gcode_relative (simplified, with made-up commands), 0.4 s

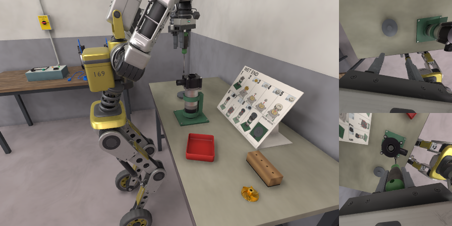R 356 -10 407, 0 -1 -100, -90 -44 0, 33. L 392 210 368, 0 -1 -100, -45 -89 0, 58. Base. Camera -27 -910 565, 27 83 -49, 95 -32 -2

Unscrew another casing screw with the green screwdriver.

T1 G91 G1 X-0.3 Y0.1 Z-11.9 A0.0 B0.0 C1.9 S22.7
